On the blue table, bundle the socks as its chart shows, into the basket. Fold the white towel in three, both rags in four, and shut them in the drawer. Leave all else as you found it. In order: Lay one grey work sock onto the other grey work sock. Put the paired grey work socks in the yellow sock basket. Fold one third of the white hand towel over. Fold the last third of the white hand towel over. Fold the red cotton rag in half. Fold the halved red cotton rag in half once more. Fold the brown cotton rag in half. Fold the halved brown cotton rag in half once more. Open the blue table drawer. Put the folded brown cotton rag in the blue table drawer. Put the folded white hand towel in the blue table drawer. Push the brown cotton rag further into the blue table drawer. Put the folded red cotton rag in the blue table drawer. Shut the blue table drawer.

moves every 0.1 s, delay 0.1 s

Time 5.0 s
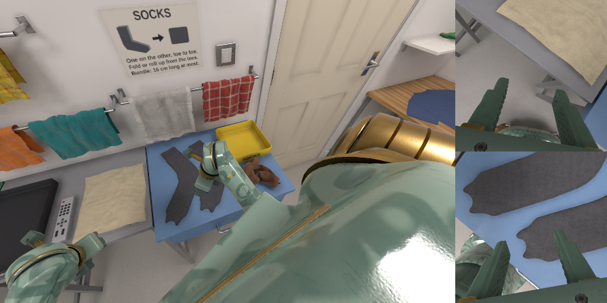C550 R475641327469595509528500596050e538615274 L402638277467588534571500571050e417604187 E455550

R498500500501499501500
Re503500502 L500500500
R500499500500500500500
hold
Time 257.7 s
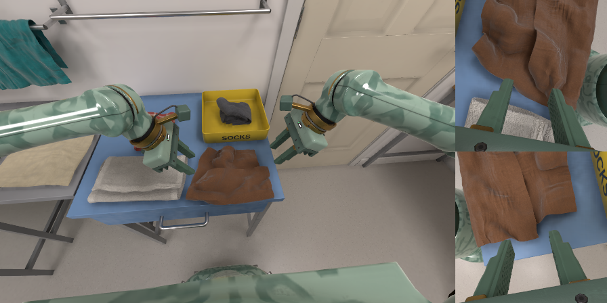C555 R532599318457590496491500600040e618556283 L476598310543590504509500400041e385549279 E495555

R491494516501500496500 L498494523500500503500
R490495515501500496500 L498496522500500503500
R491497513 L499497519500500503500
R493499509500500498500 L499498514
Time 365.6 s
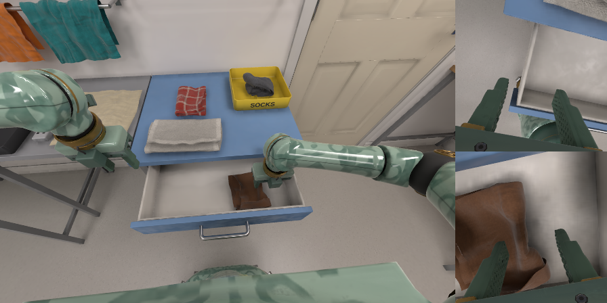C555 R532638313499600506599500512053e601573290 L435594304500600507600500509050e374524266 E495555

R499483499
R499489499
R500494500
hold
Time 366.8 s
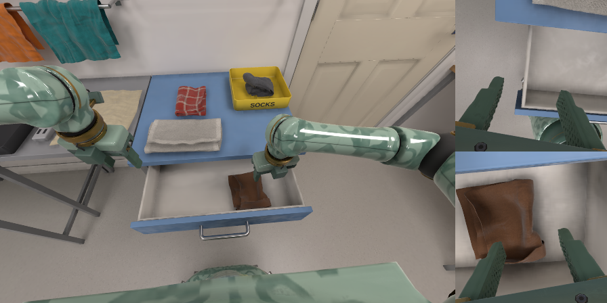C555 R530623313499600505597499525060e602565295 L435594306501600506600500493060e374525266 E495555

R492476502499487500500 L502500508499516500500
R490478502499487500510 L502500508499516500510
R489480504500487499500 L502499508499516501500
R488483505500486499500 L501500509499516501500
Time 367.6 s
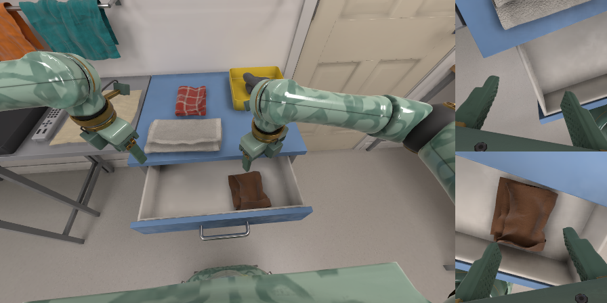C555 R520606318499600502579499561070e593557303 L437594314501600502586500449070e377527272 E495555

R476487513499484500500 L502503513499516501500
R475488514499485499500 L502503513499516501500
R475490514500485499500e471499509 L502503513500516500500
R475492513500484500500 L502503514500516500500
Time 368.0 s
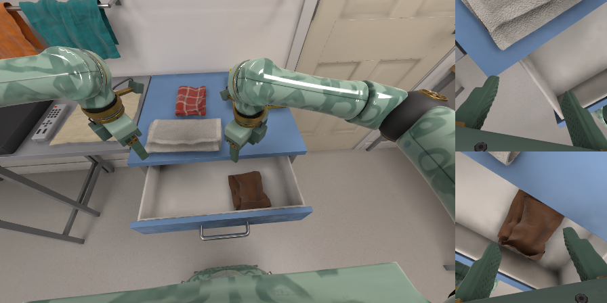C555 R509600324500600501561499579070e579554309 L438596321501600501569500428070e381529276 E495555

R477494512500484500500 L502504513500516501500
R479496513500484500500 L503504513500516501500
R480499512500484500500 L503505512500516500500
R481501511501484500500 L503506512500516500500
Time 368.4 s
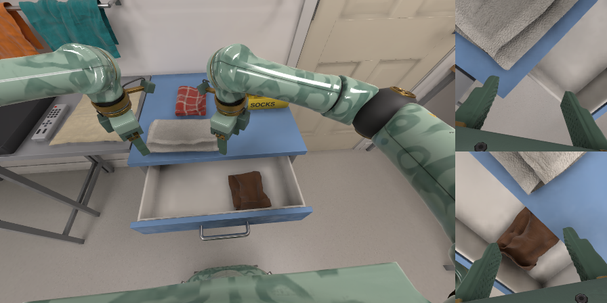C555 R499599329500600500540500592070e568554311 L439598326500600500550499414070e384532280 E495555

R482503510501484500500 L502507512501516500500
R482505510501485500500 L503508512501516500500
R483507511501485500500 L503509512501515501500
R484508510501484500500 L503510512500515501500
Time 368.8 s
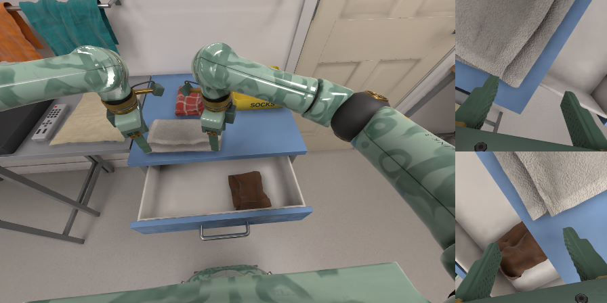C555 R493600333500600500521500598070e561556311 L440601331500600500532500405070e386535282 E495555

R485509510500485500500e479513494 L503509511500515500500
R486510509500486500500e480512494 L503509509501514500500
R489509506501489500500 L502507507501511500500
R492507505501492501500 L502505506500508500500
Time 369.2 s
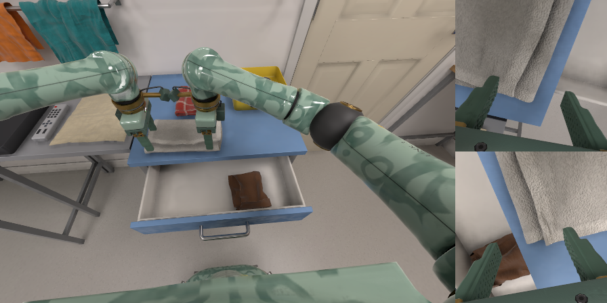C555 R487605338501600500500500600070e552561309 L441605335500600500511500401070e390538285 E495555

L501502503500504500500
L500501500
R500499499501500500500
hold
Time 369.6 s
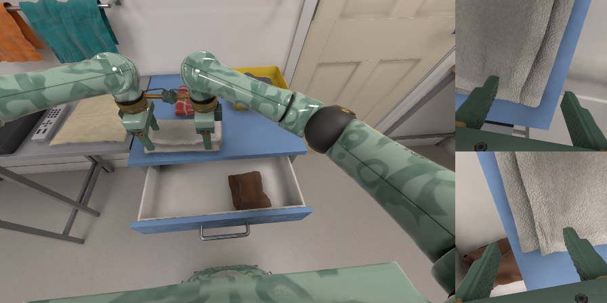C555 R485606339500600500495500600070e550562308 L441606337500600500506500400070e391540286 E495555

R500501500500500500493 L500500500500500500493
R500503501 L500502500
R500505502 L500505500
R500509502 L500509501
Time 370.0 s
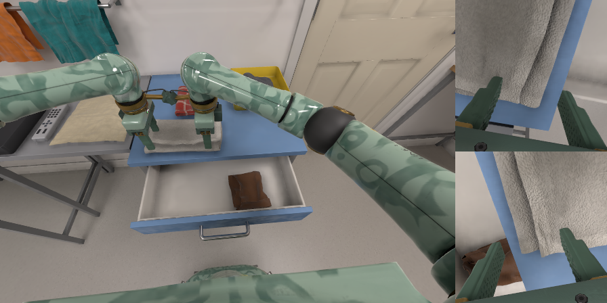C555 R485607339500600500495500600063e549562308 L441607337500600500506500400063e391540286 E495555

R500512502 L500512501
R500514502 L501513500
R500515501 L500514500
R500515500 L500514500
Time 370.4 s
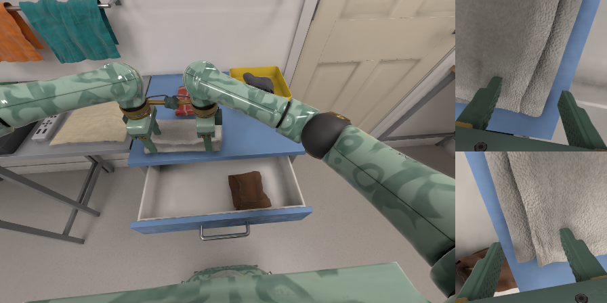C555 R485612340500600500494500600063e549565307 L441612337500600500506500400063e392543286 E495555

R500515500 L500515499
R500511500 L501512499
R500508499 L500508499
L500504499
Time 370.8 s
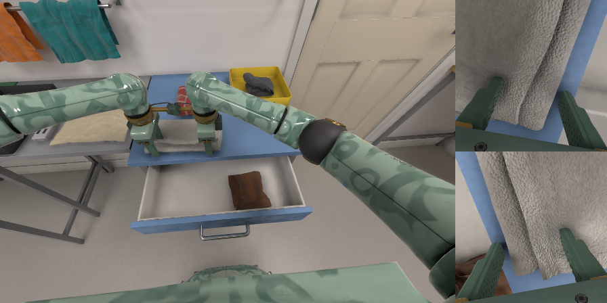C555 R485618340500600501494499600063e548568306 L441617338500600500506500400063e392546286 E495555

L500504499
hold
L500503499
R500504500499500500491 L500503499499500500491
R500504501 L500503500
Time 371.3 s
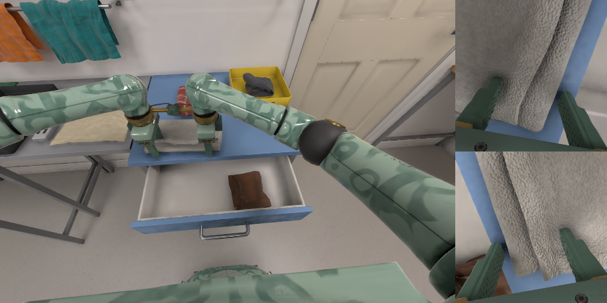C555 R485618340500600502495498600063e548568306 L441617338500600501506501400061e392547286 E495555

R500504501498500500491 L500503501499500500490
R500504502 L500503502
R500504502499500499490 L499503502498500500490
R500504502 L499503503499500500490
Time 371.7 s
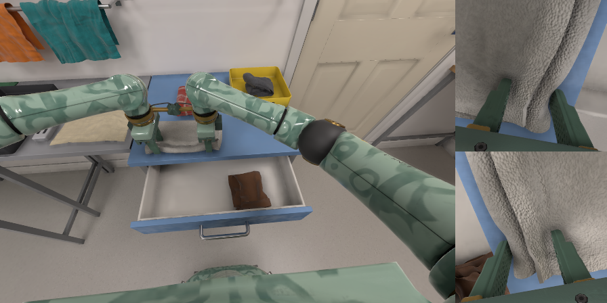C555 R484618341500600501495499600045e547568306 L441617338500600501506501400044e392547287 E495555

R500504502499500500490 L499503502499500500490
R500504503498500500490 L499503502499500500490
R500504502499500500490 L499503502499500500492
R500504503499500500490 L499504503
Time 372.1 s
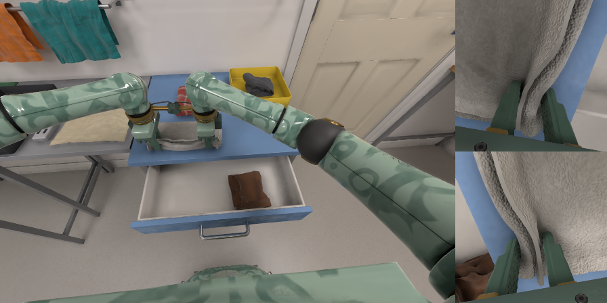C555 R484618343500600501495499600018e546568306 L441617340500600501506501400019e393547287 E495555

R501504502499500500491 L499503503499500500491
R500505503 L499503503
R501505504500500500494 L499504503499500500493
R501505504500500499494 L498504504500500500493
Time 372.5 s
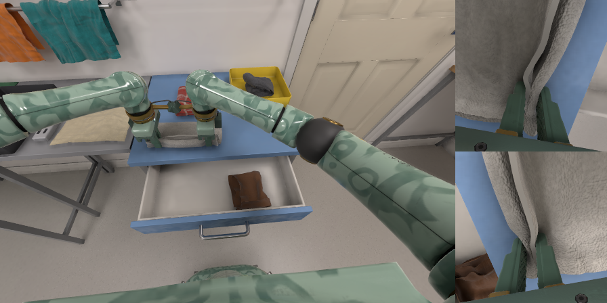C555 R484618343500600501495499600012e546567306 L441617340500600500506500400013e394547288 E495555

R501505504499500499495 L498504503500500500494
R501505503499500499495 L499504503500500500494
R501505502500500500495 L499504502499500501494
hold
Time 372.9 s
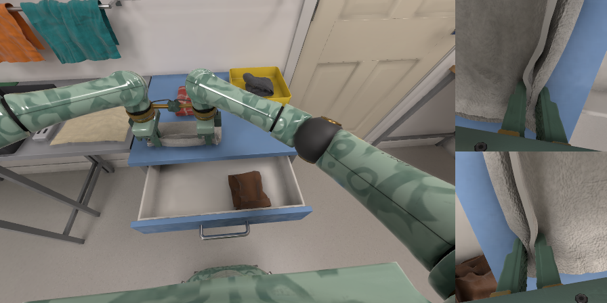C555 R484618344500600500494500600010e545567306 L441617342501600501505501400011e394547288 E495555

hold
hold
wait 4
R502499503 L499498502
R501492505 L499491504
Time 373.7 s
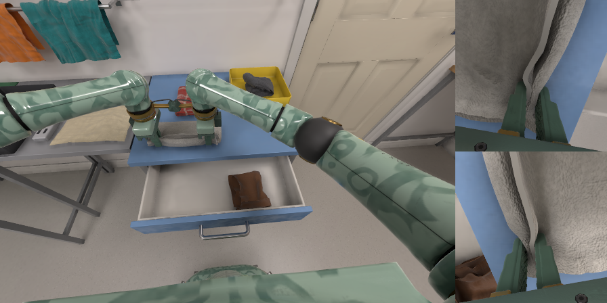C555 R484618344499600501494499600010e545567306 L441617342500600500505500400011e395547289 E495555

R501483505 L499482505
R501474503 L499474504
R501468501 L499467501
R501466500 L500465499
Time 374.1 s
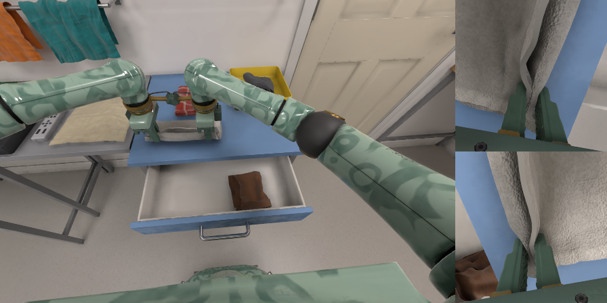C555 R484611345500600501494499600010e546563307 L441611343500600500505500400011e395543288 E495555

R501463497 L501463497500499500500e496476498
R502462494500499499500 L502463494
R503471491 L502470490
R503482488 L502482486500499500500
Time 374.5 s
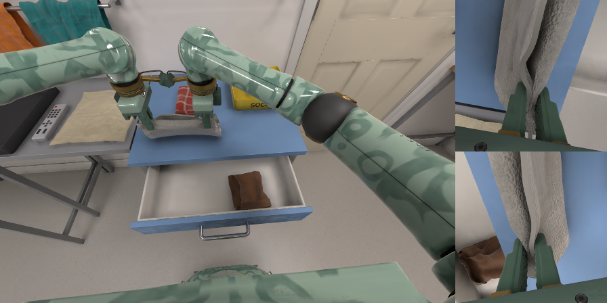C555 R484596345500600501494499600010e547555310 L441596342500600500506500400011e393534288 E495555

R504493480500499500500 L503492479501499500500
R506498472502499500500 L505498471502499500500
R507502464502499500500e519506500 L506501464502499500500
R507503463502499500500e517505500 L507502462502499500500
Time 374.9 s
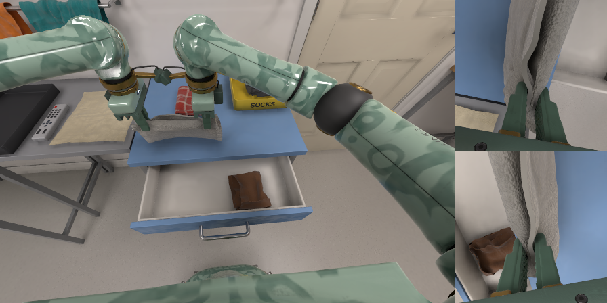C555 R486592337500600503493497600010e552552311 L443591333500600502507502400011e389531284 E495555

R506504467e513504500 L506504467502499500500
R505505474501499500500 L505506474502499500500
R504510481 L504510481
R503517486501500500500 L503517485501500501500
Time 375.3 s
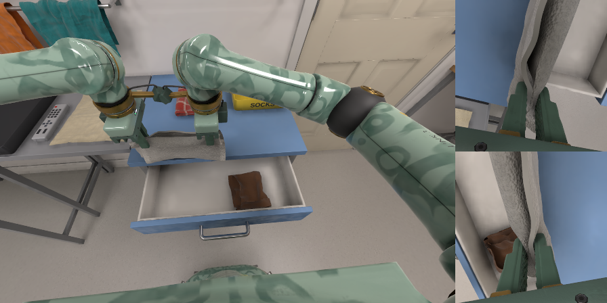C555 R488593324499600506492494599010e558554311 L445592320500600506509506401011e384531279 E495555

R503525489502500500500 L502525488
R502531491 L502531490502500500500
R502535493501499500500e502530488 L501535492
R501535495501499500500e501531487 L501536495502499500500
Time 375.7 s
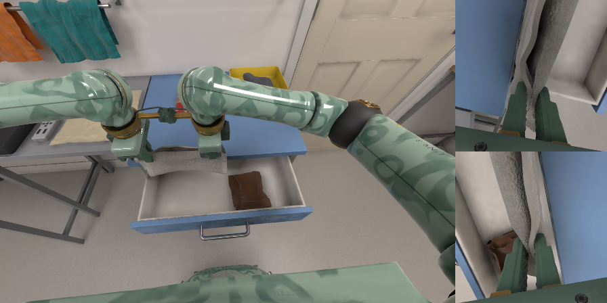C555 R489603319499600507492493599010e560561309 L446602315499600507508507401011e383536279 E495555

R501530498502500500500e501525488 L500530497
R501523499e500518491 L500523499
R501512499 L500512500
hold
